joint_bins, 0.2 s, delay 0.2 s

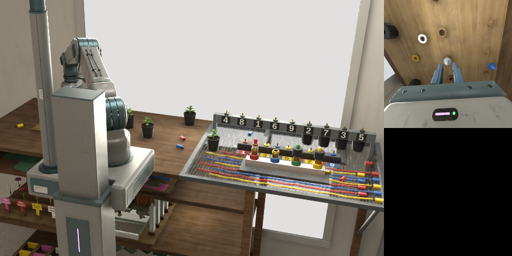R joints -36 65 5 53 -5 63 136, 602 422 78, 0 -1 -100, -100 9 0, 22. Torso joints 599. Base. Camera -1425 -670 962, 89 22 -40, 26 -97 3

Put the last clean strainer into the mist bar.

128 129 128 128 128 126 129 52 128 128 128 128
